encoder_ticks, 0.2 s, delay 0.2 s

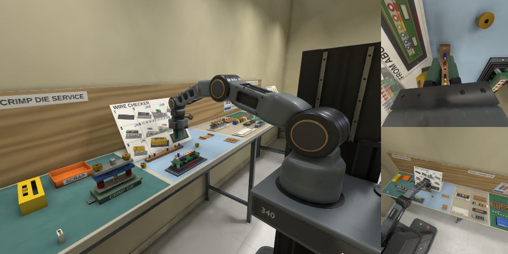R joints 93 64 46 0 70 71, 31 -627 66, 0 -1 -100, -29 96 -1, 17. Torso joints 467. Base. Camera 572 111 366, -63 -74 -26, -75 65 -3
3102,2780,2566,2046,2841,2850,17,467,0,0,2048

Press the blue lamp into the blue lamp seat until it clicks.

3112,2825,2545,2047,2818,2841,17,467,0,0,2048
